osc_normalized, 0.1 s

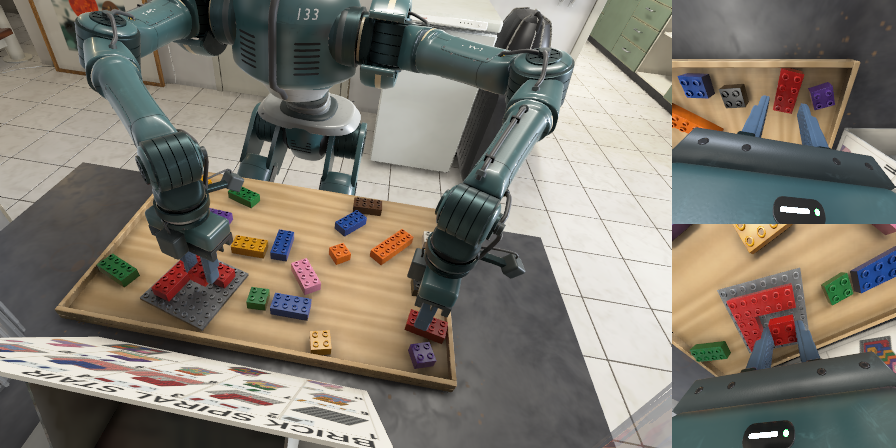R 554 29 75, -1 0 -100, 18 98 0, 31. L 508 391 59, -1 0 -100, 99 -13 -1, 41. Base. Camera 872 296 549, -71 -13 -69, -25 96 8

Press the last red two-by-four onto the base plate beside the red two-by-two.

[0.006, 0.001, -0.018, 0.000, 0.000, 0.000, 0.68, 0.000, 0.000, 0.000, 0.000, 0.000, 0.000, 0.26, 0.000, 0.000, 0.000]
